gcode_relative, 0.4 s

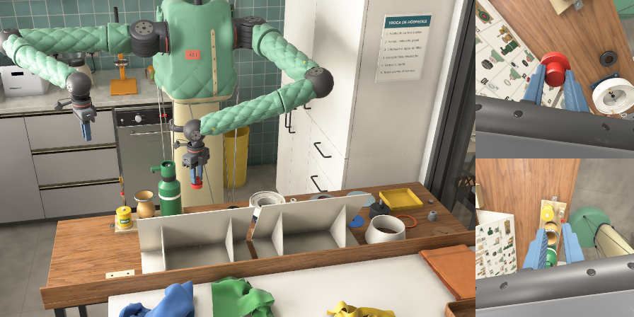R 498 -513 1233, 0 0 -100, -94 -34 0, 22. L 606 -115 1056, 1 0 -100, -65 76 0, 27. Base. Camera 2303 -352 2081, -85 20 -48, 23 97 1

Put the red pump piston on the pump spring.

T2 G91 G1 X-50.2 Y-47.5 Z60.3 A0.0 B0.0 C0.0 S20.7
